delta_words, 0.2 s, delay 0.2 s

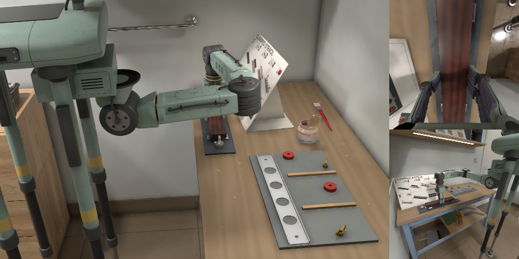R 49 760 1469, 0 100 0, -100 0 -5, 55. Base. Camera 809, -2 49 87, 100 4 0

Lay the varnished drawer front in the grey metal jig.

R left 1 down 11 cw 1 close 10
